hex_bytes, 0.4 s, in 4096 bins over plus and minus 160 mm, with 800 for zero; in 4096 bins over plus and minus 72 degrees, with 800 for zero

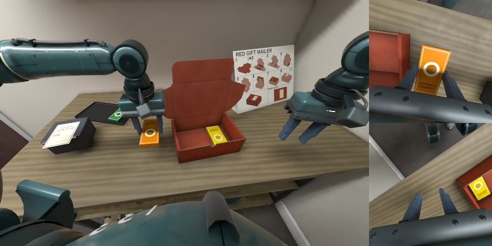R 301 255 227, -1 100 1, -98 -1 22, 40. L -110 280 279, -1 100 0, -99 0 -11, 56. Base. Head 12 42. Camera 401, 0 67 74, 100 0 0

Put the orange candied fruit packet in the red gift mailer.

800800800800800800A3176D2CE8568017FD79282D800800800800800
